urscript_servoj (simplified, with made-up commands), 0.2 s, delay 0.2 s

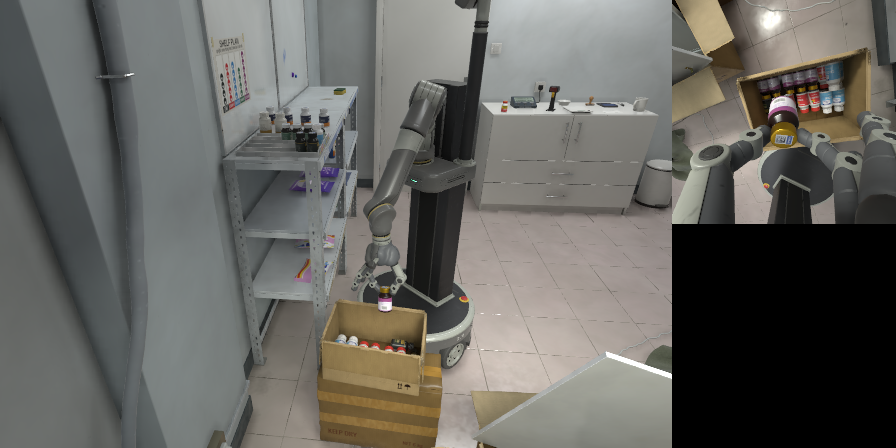R joints -48 53 -22 99 32 41 54, 527 320 748, -3 11 -99, 40 -91 -11, 29, tips 0 -28 176, 30 102 173, 0 25 178, -30 102 173. Torso joints 739. Base. Camera 1325 1140 1577, -53 -72 -46, -80 60 -3
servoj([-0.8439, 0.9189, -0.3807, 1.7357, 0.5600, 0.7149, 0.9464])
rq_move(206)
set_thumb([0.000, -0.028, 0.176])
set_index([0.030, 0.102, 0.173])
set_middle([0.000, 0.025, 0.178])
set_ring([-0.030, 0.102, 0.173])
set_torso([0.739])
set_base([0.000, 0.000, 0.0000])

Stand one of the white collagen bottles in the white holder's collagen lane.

servoj([-0.7870, 0.6527, -0.4753, 1.9253, 0.5464, 0.8677, 1.0350])
rq_move(230)
set_thumb([0.000, -0.021, 0.174])
set_index([0.030, 0.095, 0.176])
set_middle([0.000, 0.014, 0.174])
set_ring([-0.030, 0.095, 0.176])
set_base([0.000, 0.000, 0.0002])
